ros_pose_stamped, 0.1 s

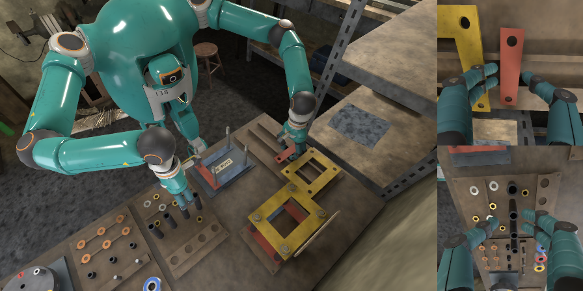R 518 -205 150, 0 0 -100, 100 -1 0, 33, tips 0 -26 145, 12 25 146, -12 25 147. L 571 228 30, 4 0 -100, -100 4 -4, 36, tips 0 27 146, 12 -26 147, -12 -26 147. Base. Camera 794 -252 705, -49 34 -80, 62 78 -5
right_pose: {position: {x: 0.5178, y: -0.2047, z: 0.1497}, orientation: {x: -0.710, y: -0.705, z: 0.001, w: 0.002}}
right_gripper: {position: 0.0332}
right_thumb: {thumb_x: 0.0000, thumb_y: -0.0256, thumb_z: 0.1454}
right_index: {index_x: 0.0115, index_y: 0.0247, index_z: 0.1463}
right_middle: {middle_x: -0.0115, middle_y: 0.0247, middle_z: 0.1466}
left_pose: {position: {x: 0.5706, y: 0.2281, z: 0.0296}, orientation: {x: -0.692, y: 0.722, z: -0.015, w: 0.015}}
left_gripper: {position: 0.0361}
left_thumb: {thumb_x: 0.0000, thumb_y: 0.0269, thumb_z: 0.1459}
left_index: {index_x: 0.0115, index_y: -0.0263, index_z: 0.1470}
left_middle: {middle_x: -0.0115, middle_y: -0.0263, middle_z: 0.1467}
base: {forward: 0.0000, left: 0.0000, turn_left: 0.000}

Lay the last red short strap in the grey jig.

right_pose: {position: {x: 0.5221, y: -0.1719, z: 0.1417}, orientation: {x: -0.710, y: -0.705, z: -0.001, w: 0.001}}
right_gripper: {position: 0.0337}
right_thumb: {thumb_x: 0.0000, thumb_y: -0.0260, thumb_z: 0.1454}
right_index: {index_x: 0.0115, index_y: 0.0248, index_z: 0.1463}
right_middle: {middle_x: -0.0115, middle_y: 0.0248, middle_z: 0.1465}
left_pose: {position: {x: 0.5705, y: 0.2272, z: 0.0226}, orientation: {x: -0.691, y: 0.722, z: -0.016, w: 0.016}}
left_gripper: {position: 0.0357}
left_index: {index_x: 0.0115, index_y: -0.0264, index_z: 0.1469}
left_middle: {middle_x: -0.0115, middle_y: -0.0264, middle_z: 0.1467}
